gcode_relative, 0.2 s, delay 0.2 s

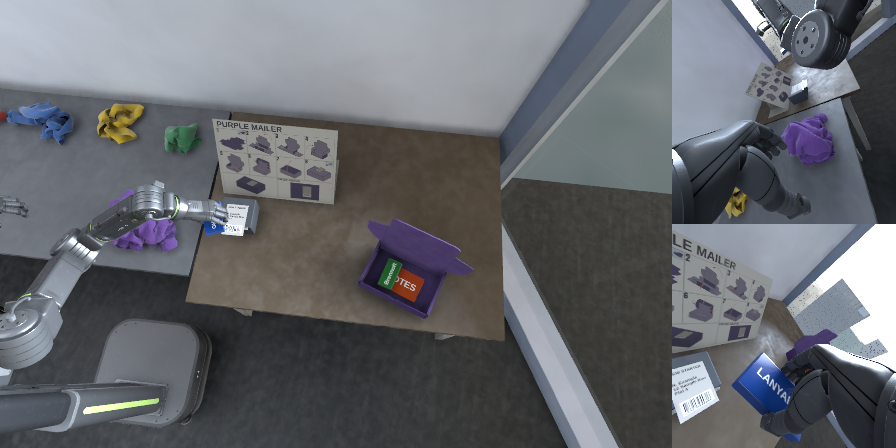R 456 -463 311, -7 -9 -99, 38 -92 5, 53, tips 13 8 105, 17 77 107, 3 71 106, -10 71 102, -22 71 93. L 390 103 322, 0 -1 -100, -53 85 0, 62, tips 13 -2 105, 18 -76 105, 3 -76 105, -11 -77 102, -23 -78 91. Base. Camera 75 -867 1374, 35 4 -94, 10 -99 -1

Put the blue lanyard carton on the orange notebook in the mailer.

T1 G91 G1 X0.4 Y0.9 Z0.2 A0.0 B0.0 C0.0 S38.1
T2 G91 G1 X0.3 Y0.9 Z-0.3
M100 (base) -1.4 -45.5 -3.2
